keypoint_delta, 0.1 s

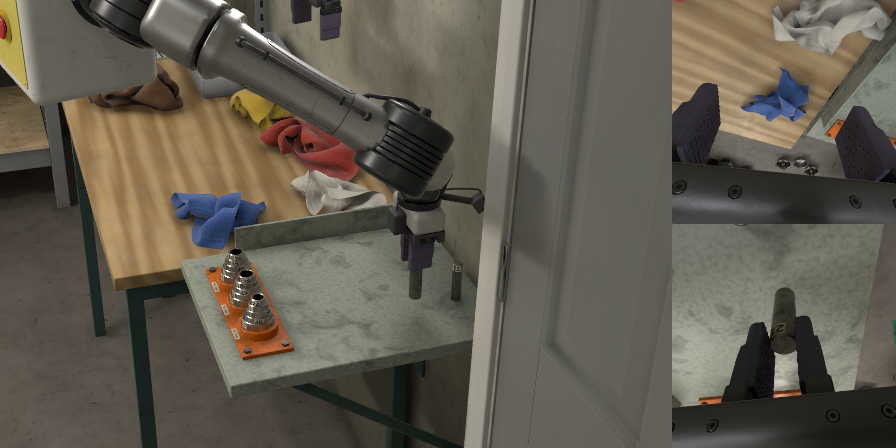R 138 951 1548, 0 100 0, 33 0 -94, 20. L -33 728 2023, 0 100 0, 51 0 -86, 94. Camera 1057, 0 50 87, 100 -1 0

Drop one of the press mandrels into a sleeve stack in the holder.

R468486500504499490497499511 L500500500
